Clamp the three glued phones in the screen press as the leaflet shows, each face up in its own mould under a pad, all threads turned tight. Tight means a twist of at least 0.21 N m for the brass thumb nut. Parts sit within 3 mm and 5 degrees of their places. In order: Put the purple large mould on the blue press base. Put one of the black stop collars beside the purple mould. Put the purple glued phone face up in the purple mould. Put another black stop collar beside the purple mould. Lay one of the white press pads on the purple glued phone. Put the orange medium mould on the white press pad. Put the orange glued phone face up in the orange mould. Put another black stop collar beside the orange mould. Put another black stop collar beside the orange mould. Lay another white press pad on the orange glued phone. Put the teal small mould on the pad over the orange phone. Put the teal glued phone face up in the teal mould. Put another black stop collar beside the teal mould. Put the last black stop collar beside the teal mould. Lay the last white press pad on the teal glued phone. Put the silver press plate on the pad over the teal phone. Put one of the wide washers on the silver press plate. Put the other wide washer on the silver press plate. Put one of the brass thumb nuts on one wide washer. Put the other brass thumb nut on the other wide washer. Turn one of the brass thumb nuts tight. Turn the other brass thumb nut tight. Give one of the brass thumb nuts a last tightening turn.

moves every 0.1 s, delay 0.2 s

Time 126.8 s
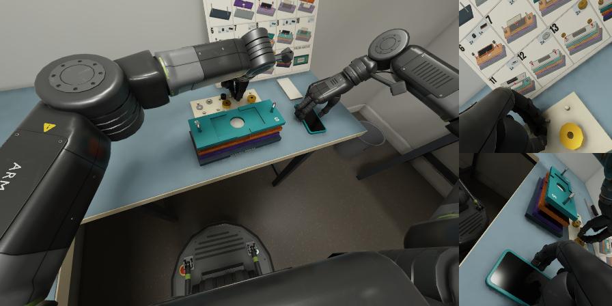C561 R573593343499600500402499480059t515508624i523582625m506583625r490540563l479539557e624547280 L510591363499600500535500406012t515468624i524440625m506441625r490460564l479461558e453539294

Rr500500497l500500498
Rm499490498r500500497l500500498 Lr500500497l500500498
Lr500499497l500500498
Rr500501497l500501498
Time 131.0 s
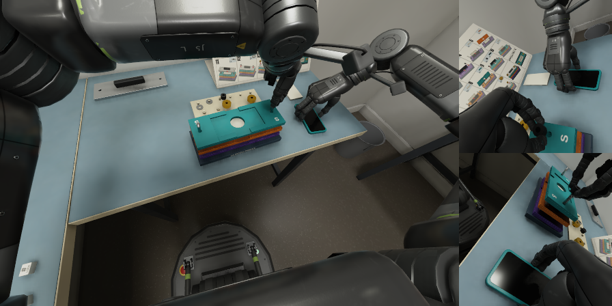C561 R573593343499600500402499480059t515508624i523582625m506582625r490542556l478542551e624547280 L533565329501600501451501413012t515468624i524440625m506442625r490459558l478459552e442519291

L499484499
L500482499
L500486498
hold
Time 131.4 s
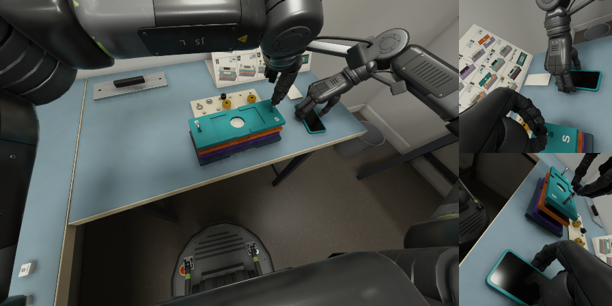C561 R573593343499600500402499480059t516508624i523582625m506582625r490543556l478542551e624547280 L533562329500600500451500413012t515468624i524440626m507441626r490459558l478459552e443517290

L499498499
hold
hold
L498505500
L498511501
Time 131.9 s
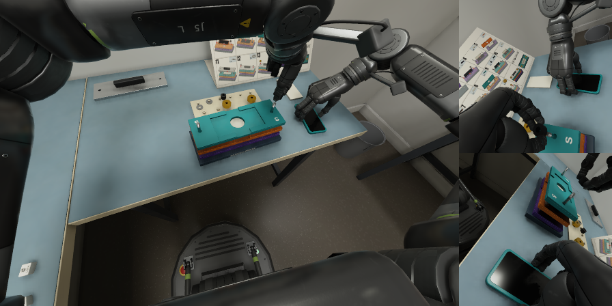C561 R573593343499600500402499480059t516508624i523582625m506582625r490543556l478542551e624547280 L533559329500600500451500413012t515468624i524440626m507441626r490459558l478459552e443516289

L498514501
L499511500
L499507500
L499505499
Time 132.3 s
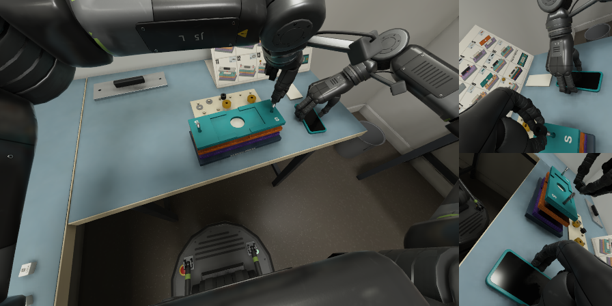C561 R573593343499600500402499480059t516508624i523582625m506582625r490543556l478542551e624547280 L533563329500600500451500413012t515468624i524440626m507441626r490459558l478459552e443518290

L499504499
Rt500523497i500489499 L499504499
hold
hold
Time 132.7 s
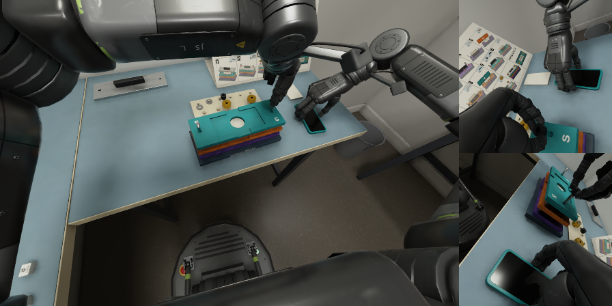C561 R573593343499600500402499480059t516508624i523582625m506582625r490543556l478542551e624547280 L533565330500600500451500413012t515468624i524440626m507441626r490459558l478459552e442519290

hold
L500506498
L500513498
L500517499
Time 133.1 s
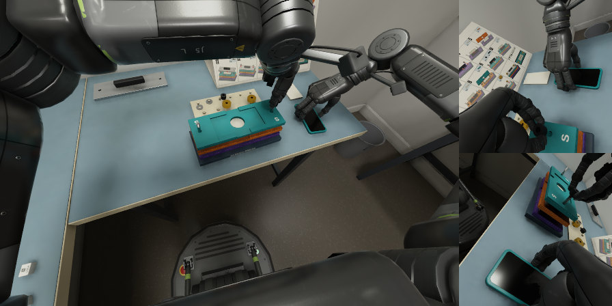C561 R573593343499600500402499480059t515508624i523582625m506582625r490543556l478542551e624547280 L533566330500600500451500413012t515468624i524440626m507441626r490459558l478459552e442519291

L499514500t501494499m500503499r500499500
L499510499t500498500i500501500m500501500
Lt500501500i500499500m500499500r500501500
R499497498 L499501499t500501500i500498500m500499500r500501500
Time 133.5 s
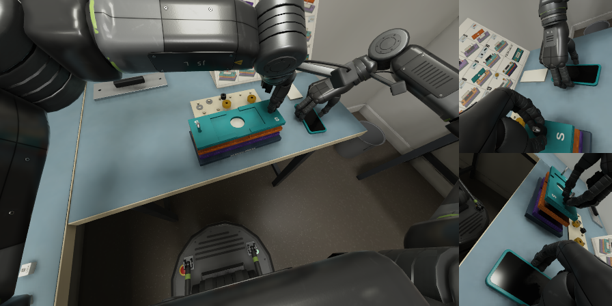C561 R573593343499600500402499480059t515508624i523582625m506582625r490543556l478542551e624547280 L533572330500600500451500413012t515468624i524440626m507441626r490458558l478459552e442522291

R499491499 L499500499t500502500i500498500m500498500
R499477499500503500500 L499495499t500503500i500497500m500497500
R499462499500508500500 L499486499t500506500i500493500m500492500r500500501l500500501
R499447499500514500500 L499470498t500506500i500493500m500491500r500500502
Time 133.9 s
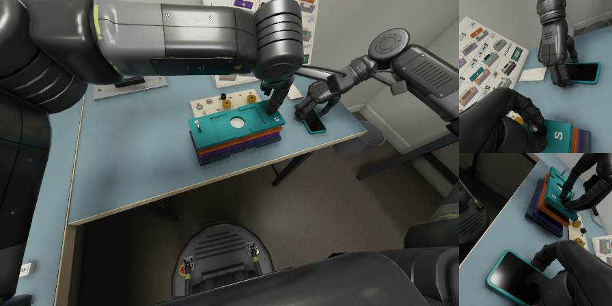C561 R573592343499600500402499480059t515509624i523582625m506582625r490543556l478542551e624546280 L533573330500600500451500413015t515469624i524439626m506440626r490459558l478459552e442522291

R499438498500518500500e504484493 L497458498t500503500i500496500m500494500r500499504l501501505
R496436497500521500500e504483492 L483459499m500498500r500501505
R490441496500522500500 L465468500t500499500r500501505l500500503
R480451493500523500500 L450478500l500500502
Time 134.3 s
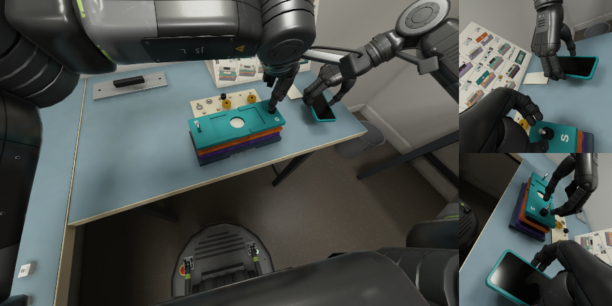C561 R573576343499600500400499495059t515509624i523582625m506582625r490543556l478542551e625543278 L532564329500600500451500413028t515475624i524432626m507432626r490459560l478460554e442518290

R470461490500522500500 L444484500r500500502l500500502
R459473486500522500500 L443486499l500501502
R452483483500522500500 L443487499r500500501
R444492480500522500500 L443487499
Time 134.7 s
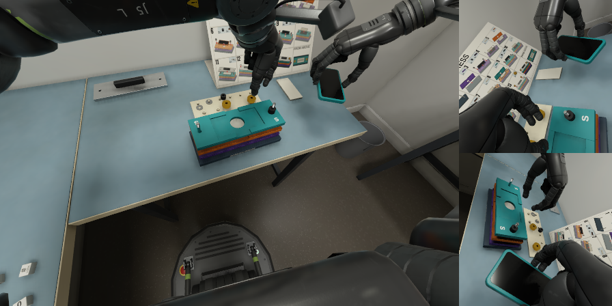C561 R567557341499600500403499523059t515509624i523582625m506582625r490543556l478542551e626538276 L517555330500600500451501413028t515474624i524432626m507432626r490460565l479460558e428515287

R440497479500522500500e491490513 L443487500
R438499479500521501500e486487519 L444487500
R437499479500522501500e480483525 L446488500
R438500479500522501500e473481531 L458491499
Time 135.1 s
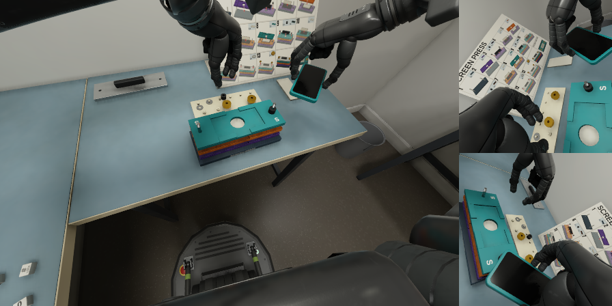C561 R548553334500600500413500549059t515509624i523582625m506582625r490543556l478542551e624536279 L496550330501600501451501413027t515474624i524432626m507432626r490460566l478461559e410516281

R439501479500522501500e465477535 L471493499
R445508480499522500500e461477535 L485497499
R453516483499522500500 L494498499
R464527487500522501500
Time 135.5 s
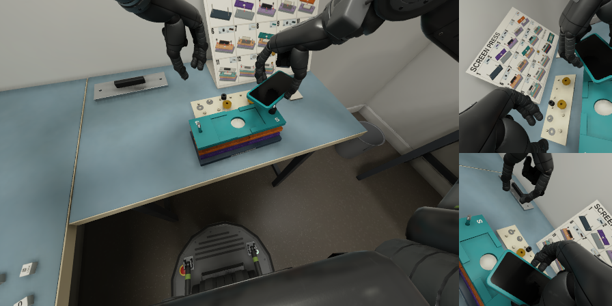C561 R525554327500600501430500571059t515509624i523582625m506582625r490543556l478542551e615528290 L480547330501600500451501413027t515474624i524432626m507432626r490460566l478461559e399518274

R474535490500522501500
R486535494500518501500
R493528497500513500500
R498516498
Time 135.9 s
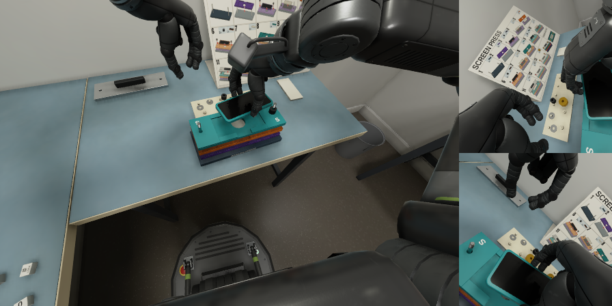C561 R511563322500600500452500588059t515509624i523582625m506582625r490543556l478542551e602524301 L479546330500600500451500413027t515474624i524432626m507432626r490460566l478461559e398518273

R499506499500503500500
hold
R500498499
hold
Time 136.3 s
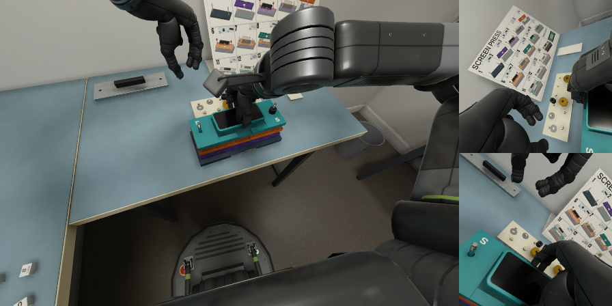C561 R509571321500600500463500593059t515509624i523582625m506582625r490543556l478542551e597526304 L479546330500600500451500413027t515474624i524432626m507432626r490460566l478461559e398518273

Rt502523497
R500499499
R500502497
R500505496
R501505496
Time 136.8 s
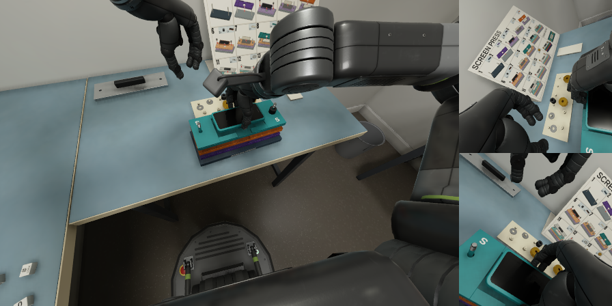C561 R509571321500600500464500593059t515509624i523582625m506582625r490543556l478542551e597526304 L479546330500600500451500413027t515474624i524432626m507432626r490460566l478461559e398518273

R500504498501501499500
R500503499
R499503499
R500501499500500500500
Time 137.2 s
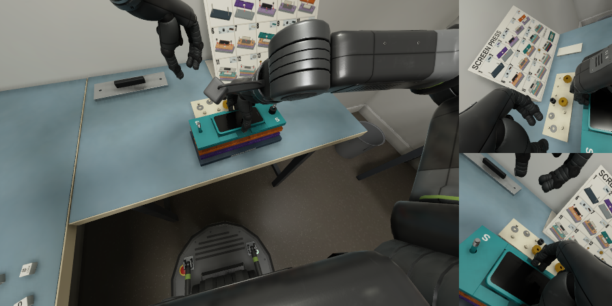C561 R509573320501600501464500593059t515509624i523582625m506582625r490543556l478542551e597527304 L479547330500600500451500413027t515474624i524432626m507432626r490460566l478461559e398518273

hold
hold
hold
hold
hold
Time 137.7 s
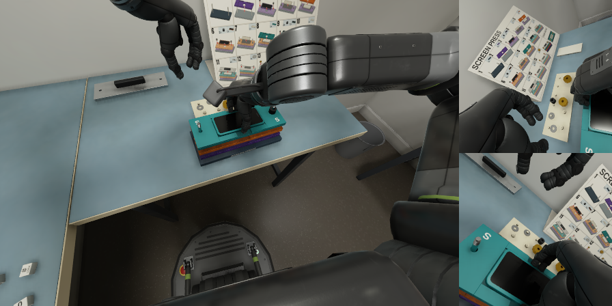C561 R509574320501600501464500593059t515509624i523582625m506582625r490543556l478542551e597527304 L479547330500600500451500413027t515474624i524432626m507432626r490460566l478461559e398518273

R500499499
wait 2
Rt501511500i499494500m500495500
R500498499t499500500i500499500m500499500
Rt500499500i500501500m500501500
R500498499t500499500i500502500m500502500
Rt500499500i500502500m500502500
R500497499t500498500i500503500m500503500 L500499500i500501500m500501500
R500491499t500494500i500507500m500507500r500499502l500499503e501493498 L503504504500499500500
R501482499t500496500r500498506 L507512510500498500500
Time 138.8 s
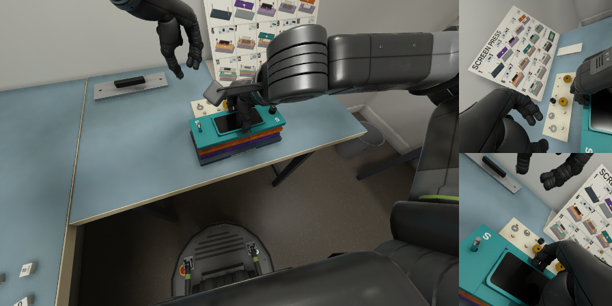C561 R509574320501600501464500593064t515506624i523584625m506585625r490543556l478542551e597527304 L479547330500600500451500413027t515474624i524432626m507432626r490460566l478461559e398518273

R504467498t500498500r500500505l501498506 L513524520500495500500
R511458496r500499503 L518533529500493500500
R529465491r500500502l500500503 L522539534500492500500
R547480487r500500502l500500502 L523541535500491500500
